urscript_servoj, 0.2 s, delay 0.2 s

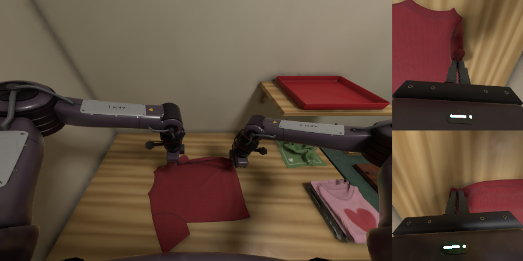R joints 93 44 -112 102 -64 -10 57, 494 -197 49, 16 0 -99, -99 1 -16, 4. L joints 103 25 -114 104 -72 -1 81, 476 101 109, 14 8 -99, 99 6 14, 4. Torso joints 729. Base. Head 0 45. Camera 138 -1 643, 70 0 -71, 0 -100 0
servoj([1.6159, 0.7702, -1.9605, 1.7839, -1.1228, -0.1750, 0.9956]) # right
rq_move(246) # right
servoj([1.8059, 0.4295, -1.9872, 1.8086, -1.2618, -0.0226, 1.4217]) # left
rq_move(246) # left
set_torso([0.729])
set_base([0.000, 0.000, 0.0000])
set_head([0.0010, 0.7868])

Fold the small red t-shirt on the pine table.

servoj([1.6060, 0.8078, -1.9708, 1.8504, -1.0927, -0.2451, 1.0118]) # right
rq_move(242) # right
servoj([1.7857, 0.4289, -2.0014, 1.9561, -1.2741, -0.1223, 1.7069]) # left
rq_move(241) # left
set_torso([0.731])
set_base([0.000, 0.000, -0.0002])
